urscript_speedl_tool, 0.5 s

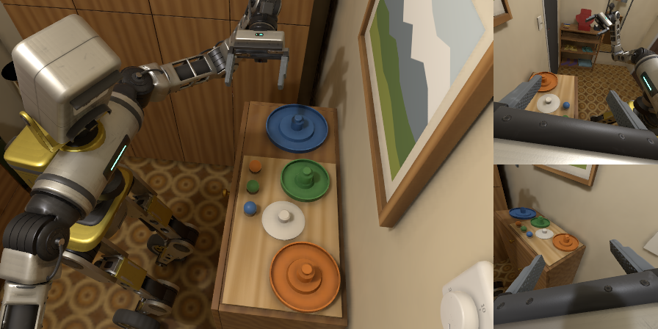R -158 596 67, 82 25 52, 57 -42 -70, 110. L 21 549 628, -14 34 -93, -98 10 19, 110. Base. Camera 881, 1 81 58, 100 -1 0

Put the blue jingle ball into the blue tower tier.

speedl(in_tool([0.000, 0.000, 0.000, 0.00, 0.00, 0.00]), a=5) # right
rq_move(0) # right
speedl(in_tool([-0.043, 0.001, 0.053, 0.17, -0.21, -0.22]), a=5) # left
rq_move(35) # left
set_base([0.000, 0.000, 0.000])
